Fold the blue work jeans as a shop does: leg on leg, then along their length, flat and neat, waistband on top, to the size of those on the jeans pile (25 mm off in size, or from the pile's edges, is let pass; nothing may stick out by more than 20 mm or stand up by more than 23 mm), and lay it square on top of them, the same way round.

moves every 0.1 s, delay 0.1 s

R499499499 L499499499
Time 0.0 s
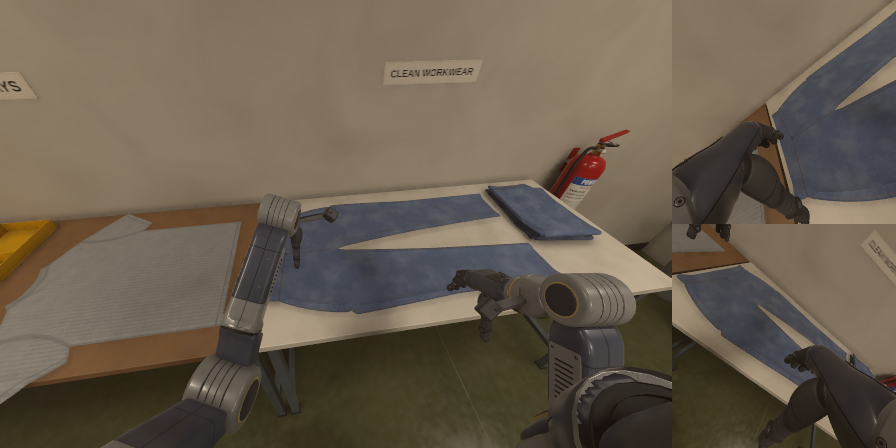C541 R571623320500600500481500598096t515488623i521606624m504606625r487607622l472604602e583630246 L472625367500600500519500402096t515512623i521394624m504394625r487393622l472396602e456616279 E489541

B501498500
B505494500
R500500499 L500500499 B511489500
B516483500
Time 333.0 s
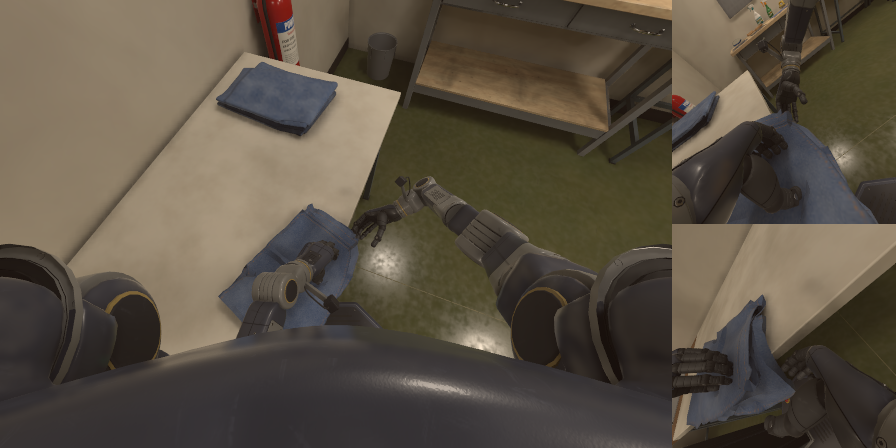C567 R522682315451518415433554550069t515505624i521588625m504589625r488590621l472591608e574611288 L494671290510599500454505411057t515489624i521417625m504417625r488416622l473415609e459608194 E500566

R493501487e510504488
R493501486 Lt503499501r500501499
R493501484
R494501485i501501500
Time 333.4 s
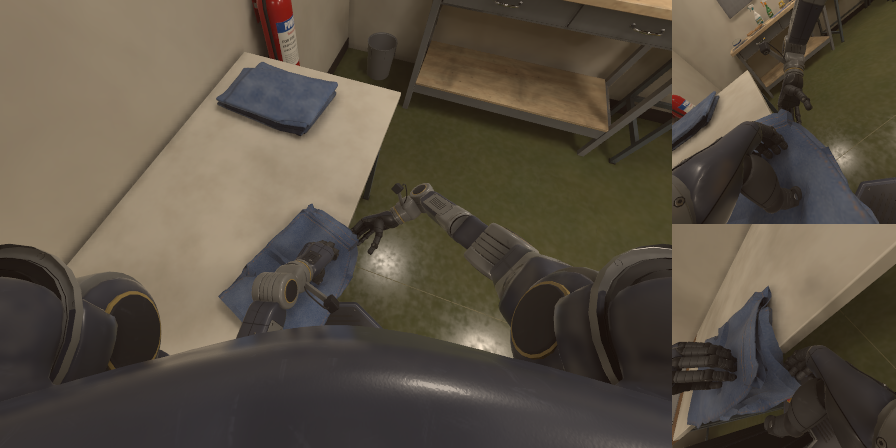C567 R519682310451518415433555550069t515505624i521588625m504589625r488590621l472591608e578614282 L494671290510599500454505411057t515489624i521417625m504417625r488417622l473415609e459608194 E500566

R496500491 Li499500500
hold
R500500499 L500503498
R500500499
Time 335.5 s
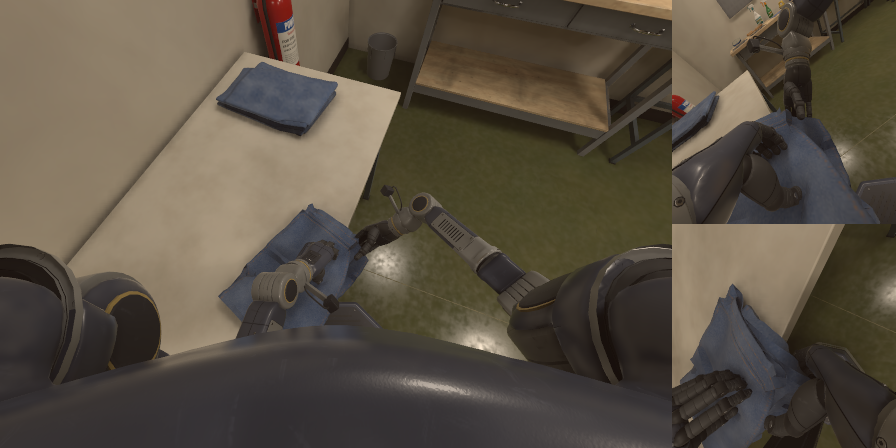C567 R513676303429520432477584549069t514505624i520589625m504589625r488590621l472591608e590617260 L494670290510599500454504411057t515489624i521417625m504417625r488417621l473415609e459608194 E500566

R497494498496507493500i501499501
R497494498495507493500
R497495499495506493500 Lr500500501
R497495499495506494500e505496503 Li501501500
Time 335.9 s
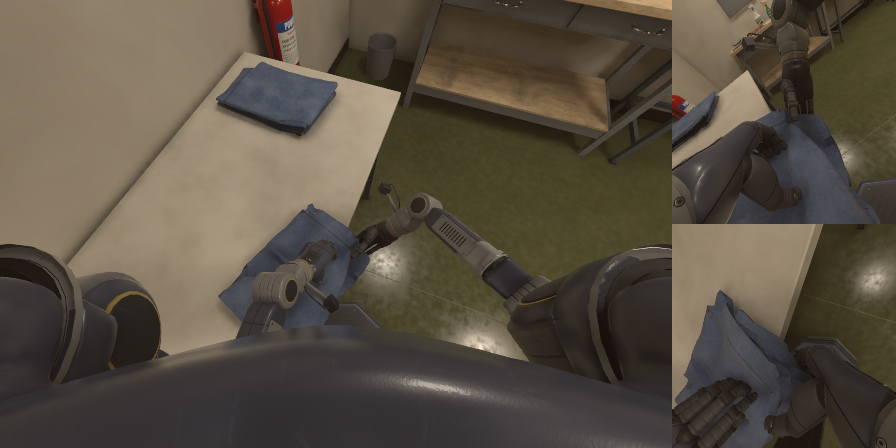C567 R512674303424524439494590543069t514505624i521589626m504589625r488590621l472591608e593615258 L494670290510599500454505411057t515489624i520417625m504417625r488416621l473415609e459608194 E500566

R496494499495507494500
R497494499496507494500
R498496499498504496500
Ri500498499
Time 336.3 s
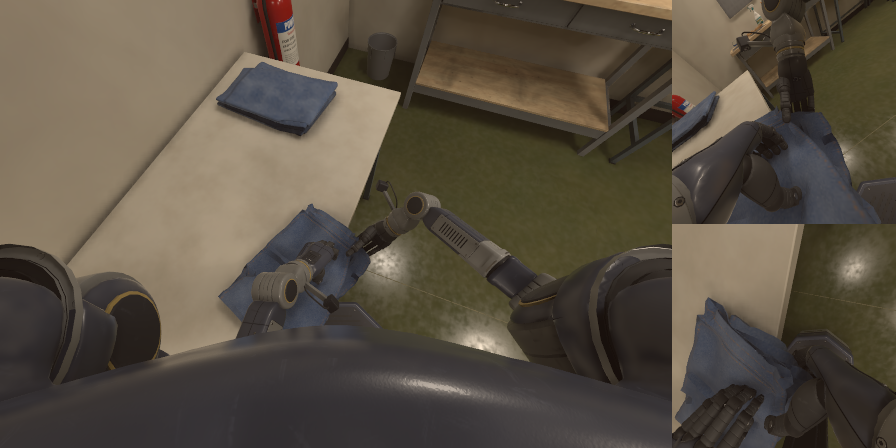C567 R511672303421527445506593538069t514505624i521589626m504589625r488590621l472591608e594614259 L494670290510599500454505411057t515489624i521417625m504417625r488417622l473415609e459608194 E500566

hold
Li500500501
Lm501499500
Ri500499500 Lt503500500r500500499
R499500499
R498500499
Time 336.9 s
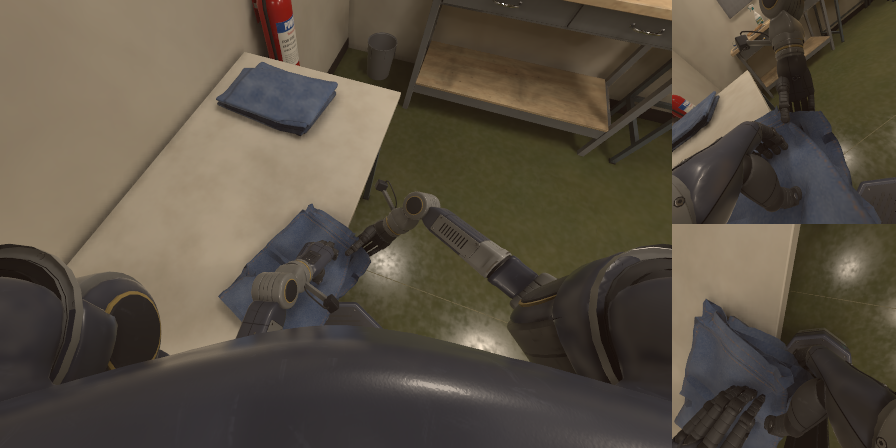C567 R511672303421528445507593537069t514505624i521588625m504589625r488590621l472591608e595614259 L494670290510599500454505411057t515489624i521417626m504417625r488417622l473415609e459608194 E500566

Li499500499m500499500
Lr499500500
hold
Ri500499501
Lt503500501
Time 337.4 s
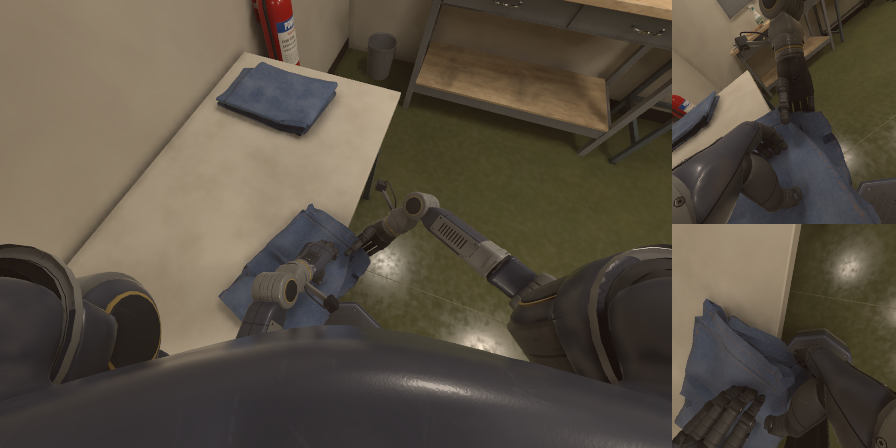C567 R510672303421528445507593537069t514505624i521589625m504589625r488590621l472591608e594614259 L494671290510599500454505411057t515489624i520417625m504417625r487417621l473415609e459608194 E500566

Lm499499501r500500501
Ri500499500
Li501500500
Rt501505500i500497500m500496500r500495500l500494501 L500502498t503504500i501495500m500494500r501495500l500495500
R500499500499500499500i500496500m500495500l500492501 L500498498t503507500i501493500m500492500r501492500l500496500
R500499501498500499500t500505500m500495500r500495500 L500494498t502508500i500492500m500492500r501492500
R500500502498501499500t500505500i500496500m500495500r500495500l500495500 L500492498t502508500i500496500m500493500l500499500
